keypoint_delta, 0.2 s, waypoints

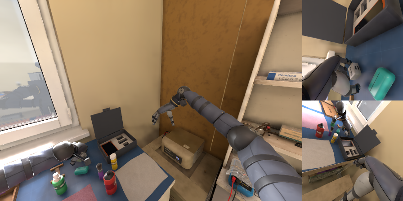R 76 335 540, 0 100 0, -99 0 11, 96, tips 15 -12 123, 21 106 124, 4 106 125, -13 107 122, -28 104 102. L -418 501 433, -46 88 8, -12 3 -99, 31, tips 15 -20 125, 21 -104 125, 5 -28 82, -8 -25 82, -19 -32 98. Base. Camera 1306, 0 33 95, 100 0 0

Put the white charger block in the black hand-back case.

R500500500 L500500500501499505499500495t500487500i501496499m500498497r500501496l503501497 B500500500
